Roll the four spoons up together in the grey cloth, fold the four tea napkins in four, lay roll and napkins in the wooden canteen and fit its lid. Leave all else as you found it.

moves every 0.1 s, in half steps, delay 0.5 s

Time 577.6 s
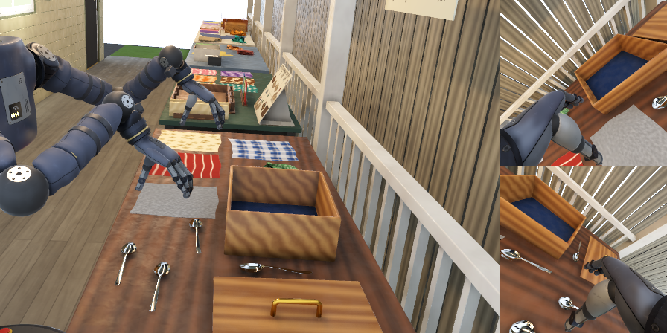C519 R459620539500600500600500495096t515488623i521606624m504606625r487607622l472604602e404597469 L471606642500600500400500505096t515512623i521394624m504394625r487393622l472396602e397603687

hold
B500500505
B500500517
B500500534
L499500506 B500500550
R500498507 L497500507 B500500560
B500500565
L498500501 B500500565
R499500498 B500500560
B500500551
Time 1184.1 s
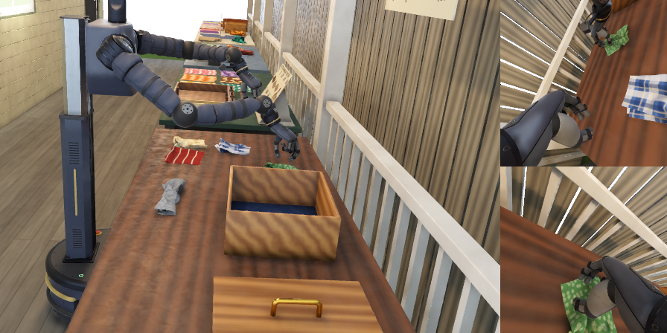C519 R548656731499600500597501478034t515522624i524571626m506572625r490540566l478539560e452614702 L511625819508599514420498560021t515471624i524435626m506435625r490460566l479461559e433581885

hold
hold
hold
hold
R500500500
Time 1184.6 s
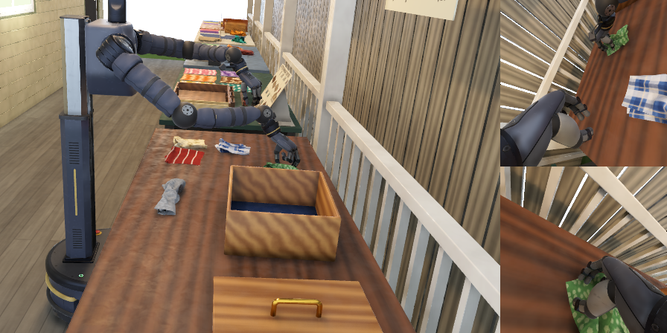C519 R549666730499600500597501478034t515522624i524571626m506572625r490540566l478539560e451615704 L511625819508599514420498560021t515471624i524435626m506435625r490460566l479461559e433581885

R500502500
hold
R500504500
hold
R498502501
R498504501
hold
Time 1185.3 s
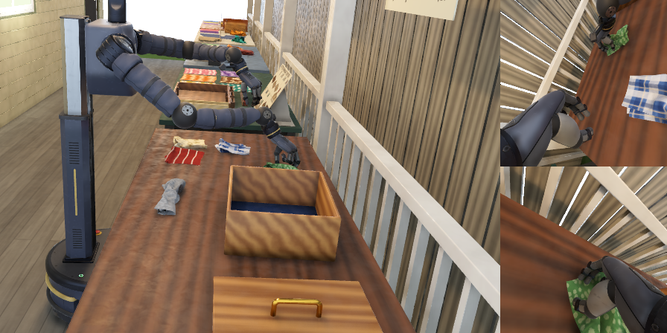C519 R549667730499600500597501478034t515522624i524571626m506572625r490540566l478539560e451616704 L511625819508599514420498560021t515471624i524435626m506435625r490460566l479461559e433581885

R500506500501500502500
hold
hold
hold
R497508500i500501500
hold
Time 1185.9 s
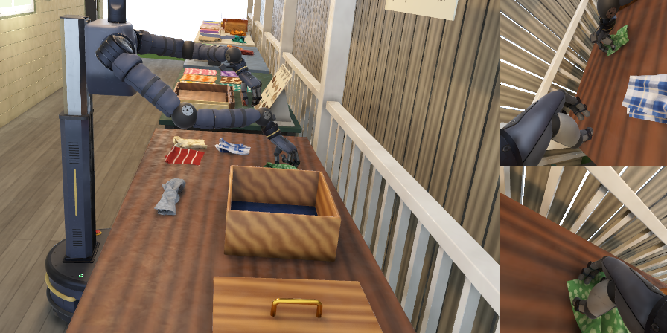C519 R549667730499600500597501478034t515522624i524571625m506572625r490540566l478539560e451616704 L511624819508599514420498560021t515471624i524435626m506435625r490460566l479461559e433581885

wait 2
Rt500504500i500496500m500496500
hold
Rm500496500
Rt500503500i500496500m500496500
Rt500503500i500496500m500496500
R497510500t500503500i500496500m500496500
Rt500503500i500496500m500496500
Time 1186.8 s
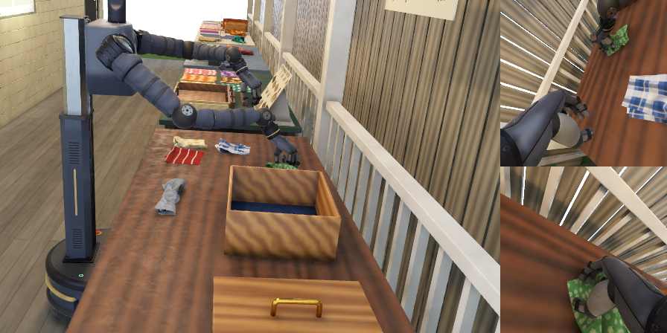C519 R549667730499600501597501478034t515523624i524571625m506571625r490540566l478539560e451616704 L511624819508599514420498560021t515471624i524435626m506435625r490460566l479461559e433581885

R497508500t500503500i500496500m500496500
Rt500504500i500496500m500496500
R499510498i500496500m500496500
Rt500504500i500496500m500496500
Rt500504500i500496500m500496500
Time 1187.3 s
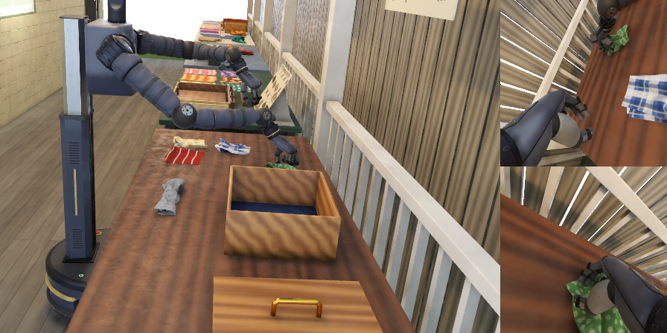C519 R549667730499600501597501478022t515528624i524566625m506565625r490540566l478539560e451616704 L511624819508599514420498560021t515471624i524435626m506435625r490460566l479461559e433581885

Rt500504500i500496500m500496500
Rt500504500i500496500m500496500
Rt500504500i500496500m500496500
Rt500505500i500496500m500496500
Rt500505500i500496500m500496500
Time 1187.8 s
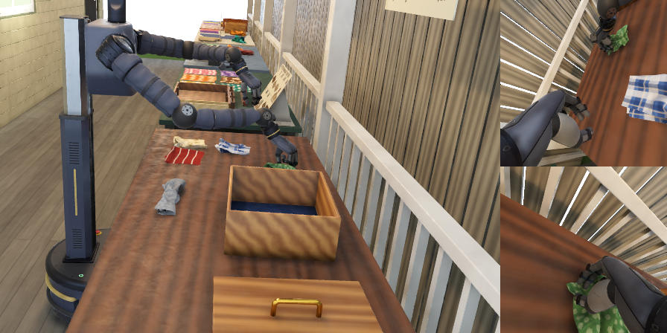C519 R549667730499600501597501478013t515532624i524560625m506559625r490540566l478539560e451616704 L511624819508599514420498560021t515471624i524435626m506435625r490460566l479461559e433581885

Rt500505500i500496500m500495500
Rt500506500i500496500m500495500
Rt500507500i500496500
R499510498t500503499m500498500
Rt501511497i499497499m499495498r500500499l500500499
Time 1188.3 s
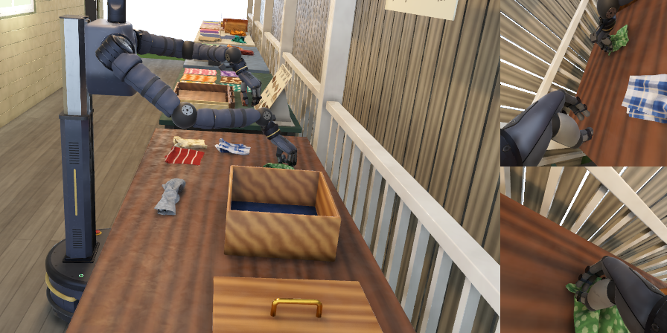C519 R549667730499600501597501478002t515536625i524554625m506553625r490540566l478539560e451616704 L511624819508599514420498560021t515471624i524435626m506435625r490460566l479461559e433581885

Rt501518494i498494498m499492496r500500497l501500497
Rt502522492i497492497m499490495
Rr500500497
Rr500500497l501500497
Rt501518493
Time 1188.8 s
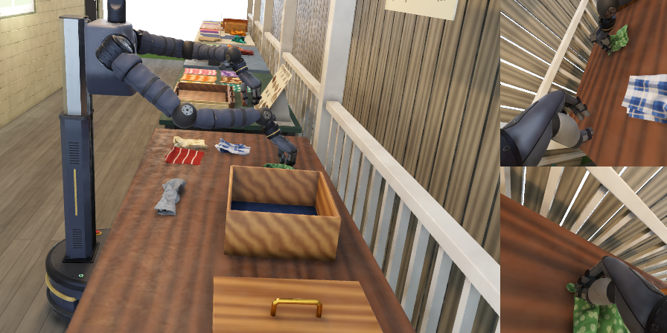C519 R549667730499600501597501478000t515539626i524549625m507550626r490540566l478539560e451616704 L511624819508599514420498560021t515471624i524435626m506435625r490460566l479461559e433581885

Rr500500497
Rr500500497l500500498
Rl500500498
Rr500501497
Rl500501498
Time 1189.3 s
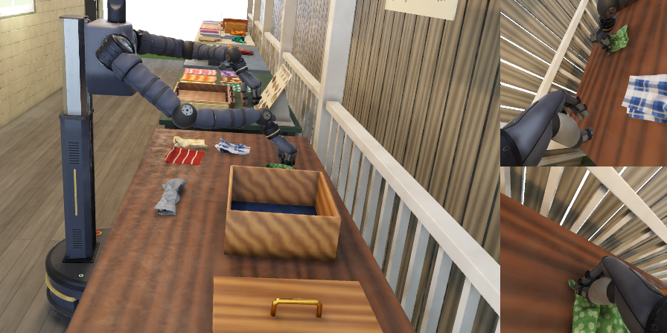C519 R549667730499600501597502478000t516544625i524549625m507546625r490540562l479539556e451616704 L511624819508599514420498560021t515471624i524435626m506435625r490460566l479461559e433581885

hold
Rr499501499
Rl500501499
Rr499502499
hold
Rl500501500
hold
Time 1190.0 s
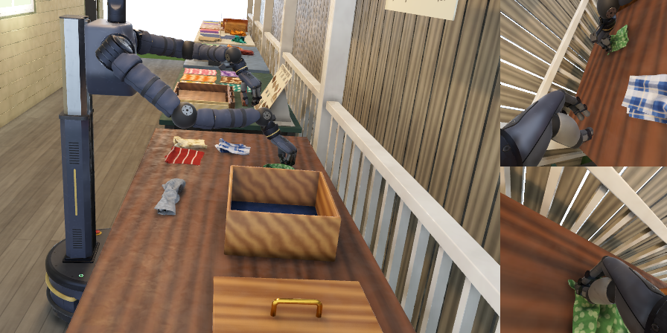C519 R549667730499600501597502478000t516544625i524549625m507546625r491541557l479540552e451616704 L511624819508599514420498560021t515471624i524435626m506435625r490460566l479461559e433581885

hold
R500502500
R499496498500500500500
R499486498502500499500
R498474497503500498500m498493496
R497466495507500495500
R495464493509500496500
R494462492512500496500
R491462491513500498500m500493496
R490464490513500498500t500498500i500501500m501505501r500499503l501499503
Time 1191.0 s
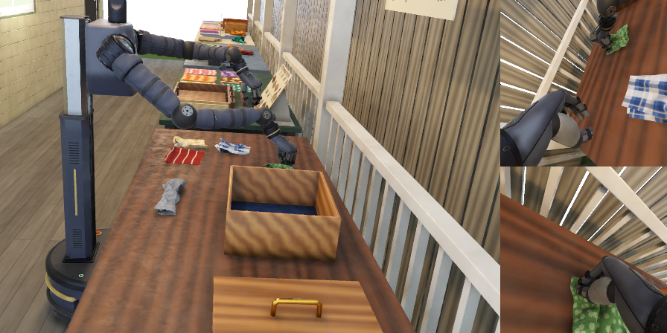C519 R549666730499600501597502478000t516544625i524549625m507546625r490543556l478542551e451616703 L512625819508599514420498560021t515471624i524435626m506435625r490460566l479461559e433581885

R490466490513500498500r500498506l501498505
R493472490512500496500r500498507l501498506
R495478493510500497500t499501499r500499506l500499505
R498488497t499502499
R499496498
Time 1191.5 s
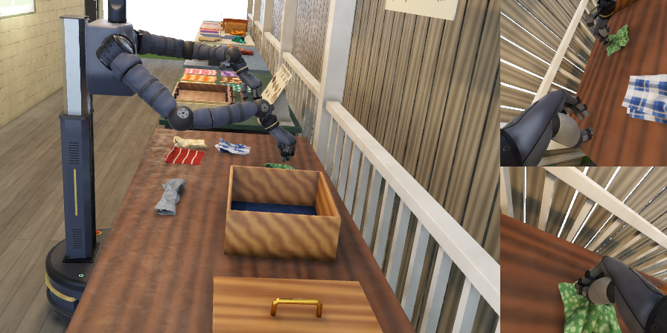C519 R548656729502599510597500478000t516545624i524549625m506545625r490543556l478542551e449617697 L511625819508599514420498560021t515471624i524435626m506435625r490460566l479461559e433581885

hold
Rl501500500
hold
Rt499502499m500502501
hold
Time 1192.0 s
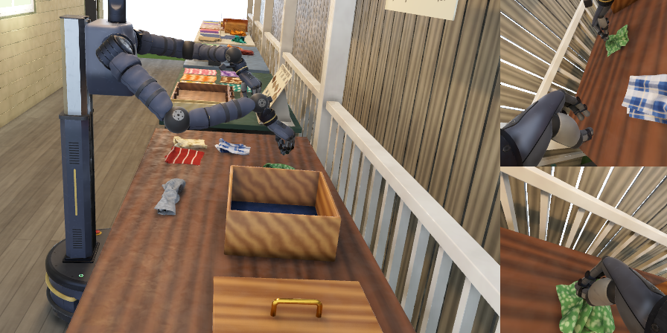C519 R546649727505598520597500478000t516542624i524549625m506548625r490540564l478539558e446617692 L511625819508599514420498560021t515471624i524435626m506435625r490460566l479461559e433581885

hold
Rt499502499i501502500m499502501r500500499
Rl500500499
hold
Rm500502500
Rr500500499
hold
Rt500503498r500500499l500500499
Rm500500501r500501498
Rl501500498
R501504502496500501500t500497500i502507501m500505501r500500499l501500500
R500510503492498503500t499485501i502518502m500517501r500500502l501500502
R501514504491498504500t500476501i501527501m500521501l500499503
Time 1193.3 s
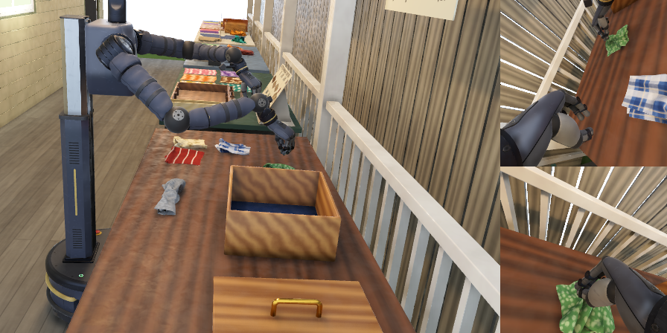C519 R546649727504598520597500478000t515542623i524549625m505550625r490540563l478540557e446617692 L511625819508599514420498560021t515471624i524435626m506435625r490460566l479461559e433581885

R502516503490498503500t500478500i500522500m501521500r500500502
R500516503490498503500t500487500i499514499r500500502l500500502
R500516503490498503500t500495500i499505499
R501516504490498503500i499501499m500501500r500500502
R501516504490498503500r500499501
R501516502491498501500t501501500
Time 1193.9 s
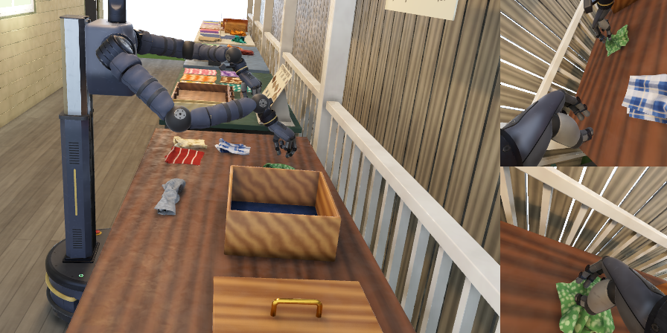C519 R546652727502599514598501479027t514526624i526568627m505567626r490541564l479539558e447617694 L511625819508599514420498560021t515471624i524435626m506435625r490460566l479461559e433581885

R500514503492498503500
R500514503i499499499
R501516502496500501500
R500518500
R500516500
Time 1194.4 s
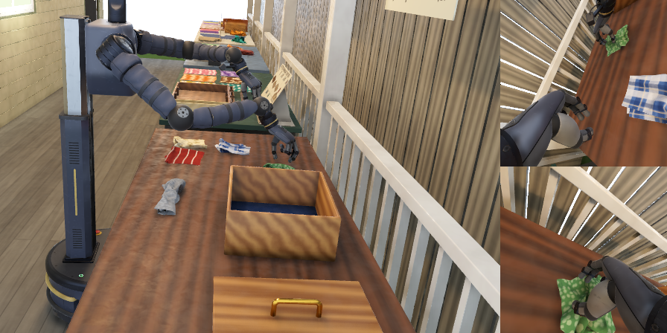C519 R546656728499600504598501481044t514517624i524576626m506575626r490540566l479539560e449616697 L511625819508599514420498560021t515471624i524435626m506435625r490460566l479461559e433581885

R497516500
R497516500
R500516500
R501516502
R500514500
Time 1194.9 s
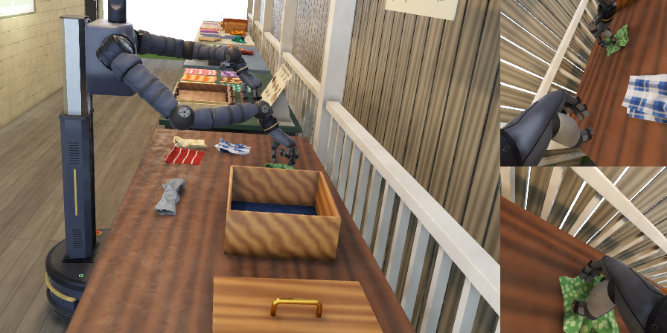C519 R546661728498600500598502481042t515518624i523575625m506575626r490540566l479539560e450616699 L511625819508599514420498560021t515471624i524435626m506435625r490460566l479461559e433581885

R500512500
hold
hold
hold
R500502500
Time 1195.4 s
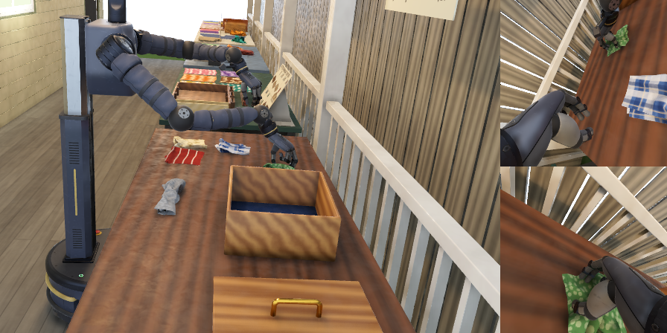C519 R546665728498600500598502481042t515518624i523575625m506575626r490540566l479539560e449617700 L511625819508599514420498560021t515471624i524435626m506435625r490460566l479461559e433581885

hold
R500504500
hold
R497504500i500500501m501500500
hold
R499506498
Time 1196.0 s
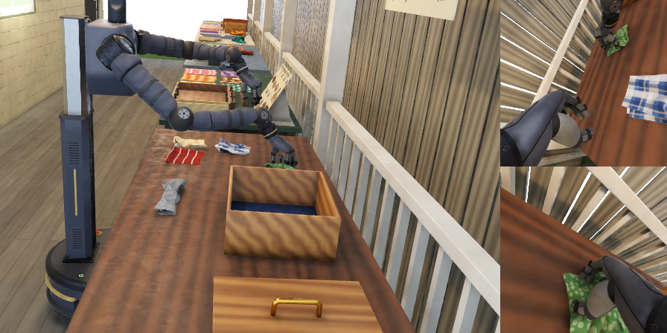C519 R546667728498600500598502481042t515518624i523575625m506575626r490540566l479539560e449618701 L511625819508599514420498560021t515471624i524435626m506435625r490460566l479461559e433581885

R500506500
hold
R500508500i501501500
Rm500501500
hold
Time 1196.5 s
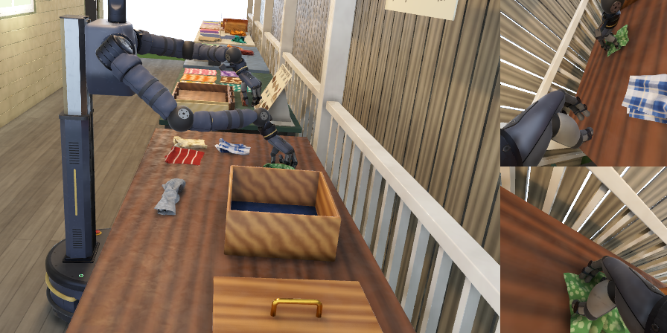C519 R546667728499600500598501481042t515518624i523575626m506575625r490540566l479539560e448618701 L511624819508599514420498560021t515471624i524435626m506435625r490460566l479461559e433581885

hold
Rm500501500
hold
Ri500502500m500501500
hold
Rt500505500i500496500m500496500
R497508500
Rm500496500
Rt500504500i500496500m500496500
Ri500496500m500496500
R499510498t500503500i500496500m500496500
Rt500504500i500496500m500496500
Ri500496500m500496500
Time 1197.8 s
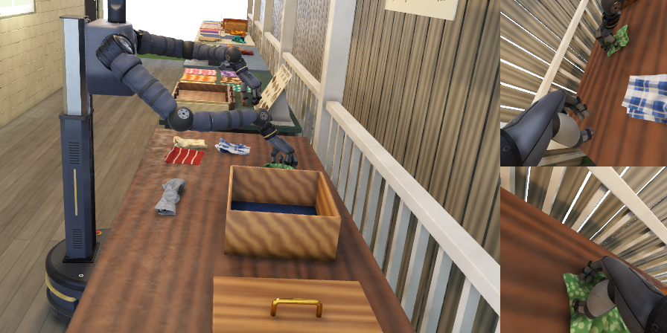C519 R546667728499600500598501481036t515521624i524573625m506573625r490540566l479539560e448618701 L511624819508599514420498560021t515471624i524435626m506435625r490460566l479461559e433581885

R497508500t500504500i500496500m500496500
Rt500504500i500496500m500496500
R497510500t500504500i500496500m500495500
Rt500504500i500496500
Rt500504500i500496500m500495500
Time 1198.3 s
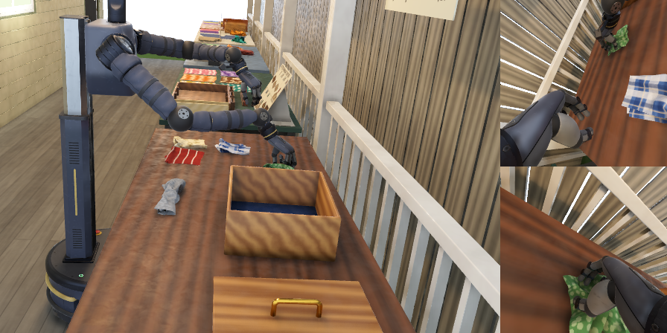C519 R546667728499600500598501481027t515525624i524568625m506567625r490540566l479539560e448618701 L511624819508599514420498560021t515471624i524435626m506435625r490460566l479461559e433581885

Rt500504500i500496500m500495500
Rt500504500i500496500m500495500
R499508498t500505500i500496500m500495500
Rt500505500i500496500m500495500
Rt500505500i500496500m500495500
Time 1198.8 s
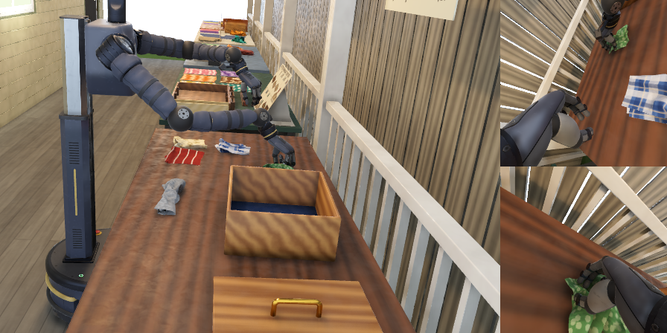C519 R546667728499600500598501481016t515531624i524562625m506561625r490540566l479539560e448618701 L511624819508599514420498560021t515471624i524435626m506435625r490460566l479461559e433581885

Rt500506500i500496501m500495500
Rt500506500i500496501m500495500
Rt500507500i500495500m500495500
Rt500508499i500494498
Rt500511496i499495498m499495497r500500499l500500499
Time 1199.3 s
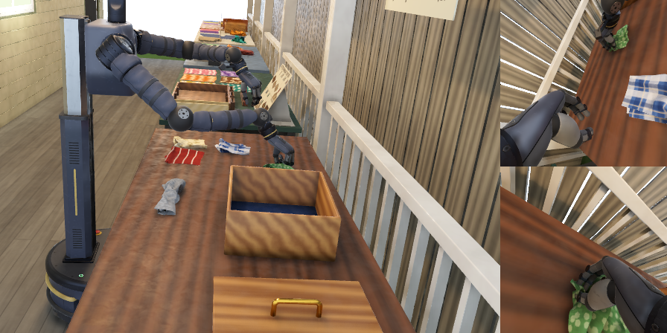C519 R546667728499600500598502481005t515535625i524556625m507554625r490540566l479539560e449618701 L511624819508599514420498560021t515471624i524435626m506435625r490460566l479461559e433581885

Rt501519493i497492497m498491495r500500497l500500497
Rt502524491i496490496m498489494l501500497
Rr500500497
R499508498r500500497l501501498
Rl501500498
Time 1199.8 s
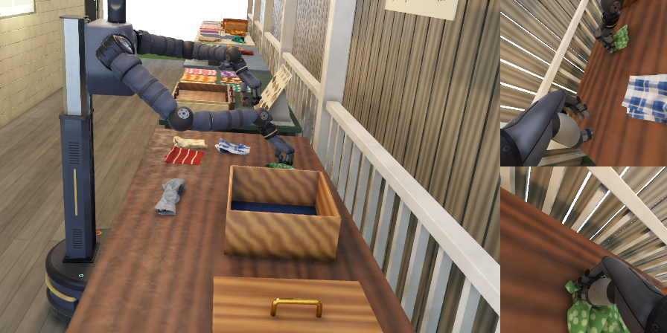C519 R546667728499600500598501481000t515538626i524551626m507550627r490540566l479539560e449618701 L511624819508599514420498560021t515471624i524435626m506435625r490460566l479461559e433581885

Rr500500497l500500498
Rr500500497l500500498
Rl500500498
R499510498r500501497l500501498
Rl500501498
hold
R499508498r500501499l500501499
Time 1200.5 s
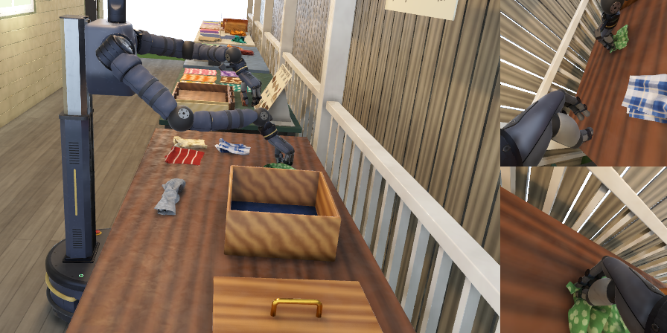C519 R546667728498600500598502481000t514539626i523550626m505550626r490540561l479540555e449618701 L511624819508599514420498560021t515471624i524435626m506435625r490460566l479461559e433581885

Rl500501499
Rr499501499
Rr499501499
Rr499502499
R499510498
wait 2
R498502497 L502502499497498500500
R498496497503500500500 L502500499
R499484498504500499500 L500498500496496501500
R499472498506500498500 L499496498493494500500
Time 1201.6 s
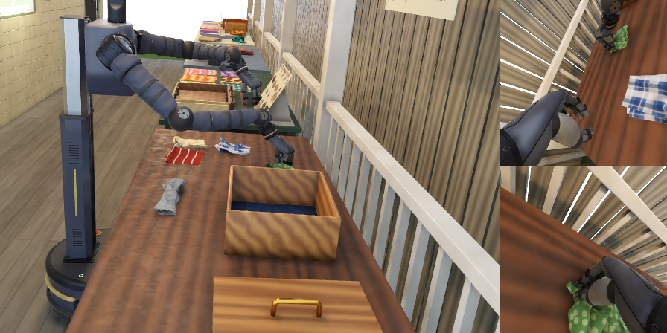C519 R546667728499600500598502481000t514539626i523550626m505550626r490543556l478542551e449618701 L511624819508599514420498560021t515471624i524435626m506435625r490460566l479461559e433581885

R499464498508502497500 L498496497492494499500
R499460498508502497500 L498496497490492500500
R497454500510502497500 L499496498487490499500
R496448501512502496500 L498496497484488499500e490500510
R493444500515502497500 L497494495482486498500
